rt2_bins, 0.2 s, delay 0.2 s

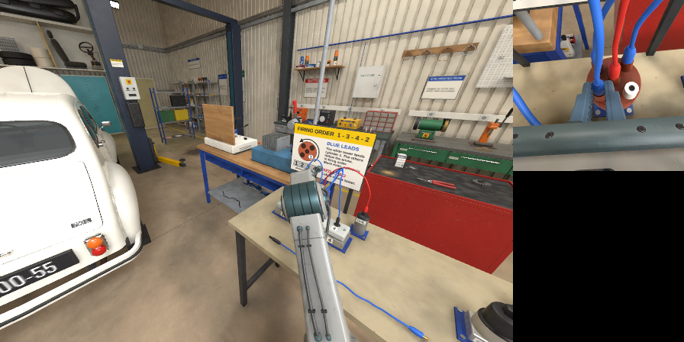R 788 -207 153, 53 -51 -68, -71 -71 -2, 14. Base. Camera 14 147 655, 90 -3 -43, -4 -100 0

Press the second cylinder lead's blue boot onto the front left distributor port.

0 128 128 132 128 128 128 254 128 128 128
